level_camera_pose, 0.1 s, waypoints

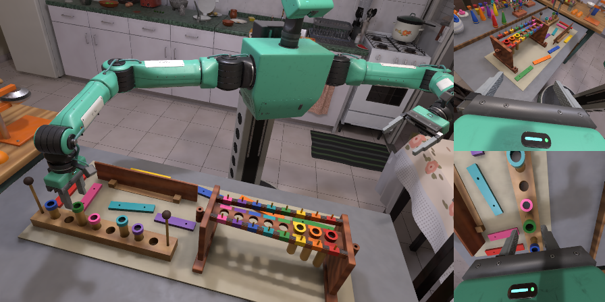R -384 648 576, 1 100 0, -22 0 -98, 50. L 600 453 733, -76 59 -29, -36 0 93, 110. Base. Camera 811, 6 60 80, 100 -10 0
R404662394501600500478500402050 L650613433424559471464500593110 B500500500

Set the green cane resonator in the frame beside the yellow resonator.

R403665394500600500479500402050
